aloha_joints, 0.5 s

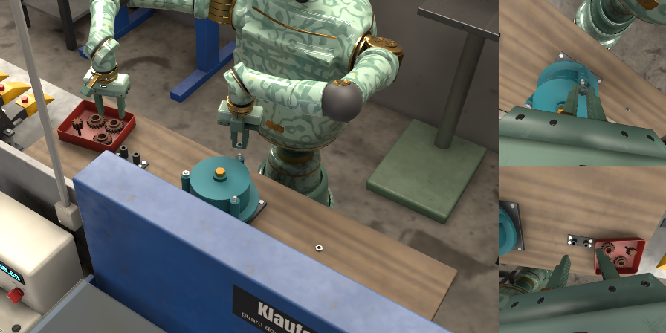R joints 104 64 -96 104 -122 111 -18, 453 -345 220, 0 0 -100, 37 -93 0, 48. L joints 112 11 -105 115 126 -87 146, 333 -4 192, 1 0 -100, -35 94 0, 16. Torso joints 377. Base. Camera 1424 693 1404, -60 -37 -71, -54 84 3
[1.958, 0.190, -1.830, 2.009, 2.194, -1.515, 2.548, 0.15, 1.819, 1.117, -1.669, 1.821, -2.123, 1.943, -0.312, 0.44, 0.377, 0.000, 0.000, 0.000]

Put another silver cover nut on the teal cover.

[1.867, 0.185, -1.861, 2.002, 2.084, -1.492, 2.560, 0.00, 1.815, 1.116, -1.669, 1.820, -2.122, 1.939, -0.311, 0.44, 0.378, 0.000, 0.000, 0.000]
